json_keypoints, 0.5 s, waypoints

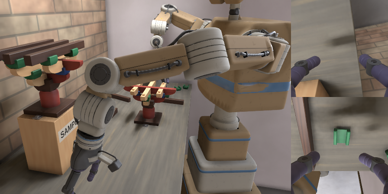R 236 -297 85, -24 8 -97, -30 -95 0, 59, tips 0 -38 146, 0 38 147. L 543 455 62, 24 -11 -97, 43 90 0, 58, tips 0 38 146, 0 -37 146. Base. Camera 402 909 487, -4 -93 -37, -100 4 1
{"right": {"points": [265.0, -306.5, 201.3, 247.9, -259.5, 85.3, 224.1, -334.9, 85.2], "thumb": [0.0, -38.0, 145.5], "index": [0.0, 37.6, 146.5]}, "left": {"points": [515.0, 468.6, 178.4, 560.0, 490.7, 62.5, 526.5, 419.8, 62.5], "thumb": [0.0, 37.8, 145.9], "index": [0.0, -37.2, 146.4]}, "base": [0.0, 0.0, 0.000]}

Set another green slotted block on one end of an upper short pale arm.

{"right": {"points": [262.6, -310.0, 177.4, 245.9, -262.9, 61.2, 221.8, -339.4, 61.3], "thumb": [0.0, -38.1, 145.5], "index": [0.0, 38.9, 146.4]}, "left": {"points": [514.8, 469.2, 178.1, 559.8, 491.5, 62.2, 526.2, 420.2, 62.2], "thumb": [0.0, 38.0, 145.9], "index": [0.0, -37.5, 146.4]}, "base": [0.1, 0.2, -0.001]}
